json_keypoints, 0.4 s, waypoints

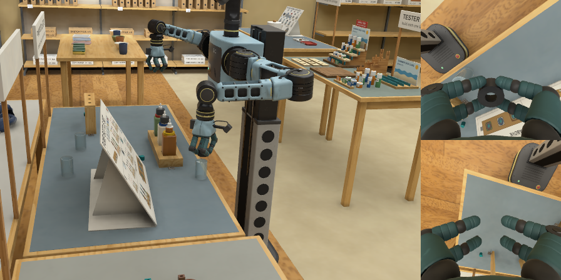R 293 -404 200, 0 0 -100, -27 96 0, 28, tips 19 -22 109, 19 22 109, -19 22 109, -19 -22 109. L 265 461 116, 1 1 -100, 56 83 1, 11, tips 19 14 108, 19 -14 108, -19 -13 107, -19 14 108. Base. Camera 634 1873 728, -25 -90 -35, -97 25 5
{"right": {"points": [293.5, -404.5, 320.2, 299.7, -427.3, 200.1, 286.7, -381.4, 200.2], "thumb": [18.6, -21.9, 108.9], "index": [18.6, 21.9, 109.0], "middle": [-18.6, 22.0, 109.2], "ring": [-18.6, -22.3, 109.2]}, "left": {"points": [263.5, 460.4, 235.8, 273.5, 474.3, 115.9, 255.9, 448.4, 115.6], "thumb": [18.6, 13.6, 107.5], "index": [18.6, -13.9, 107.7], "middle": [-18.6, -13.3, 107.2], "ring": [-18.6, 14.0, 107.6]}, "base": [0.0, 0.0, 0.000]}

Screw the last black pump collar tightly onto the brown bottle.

{"right": {"points": [293.4, -404.8, 319.6, 299.9, -427.7, 199.5, 286.8, -381.6, 199.6], "thumb": [18.7, -22.2, 108.9], "middle": [-18.6, 21.9, 109.3], "ring": [-18.6, -22.2, 109.3]}, "left": {"points": [296.5, 358.5, 323.6, 299.3, 369.0, 203.7, 294.1, 349.6, 203.6], "thumb": [18.6, 9.0, 104.5], "index": [18.6, -4.9, 101.3], "middle": [-18.6, -5.0, 101.6], "ring": [-18.6, 4.7, 101.1]}, "base": [0.1, 0.1, 0.000]}
